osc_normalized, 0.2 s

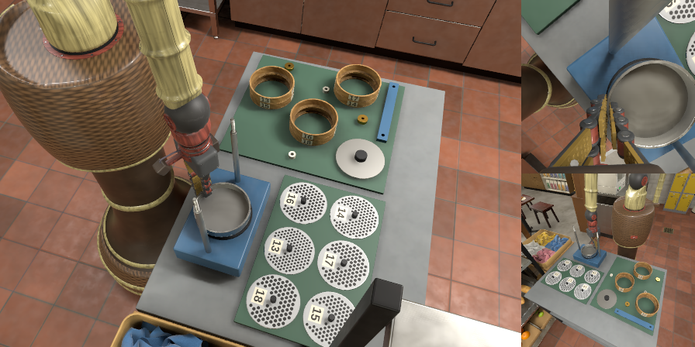R 266 -329 99, 0 0 -100, 52 -85 0, 3. Base. Camera 329 -854 959, 7 54 -84, 99 -14 0

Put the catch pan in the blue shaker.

[0.006, 0.000, -0.039, -0.004, 0.008, 0.000, 0.66, 0.000, 0.000, 0.000]
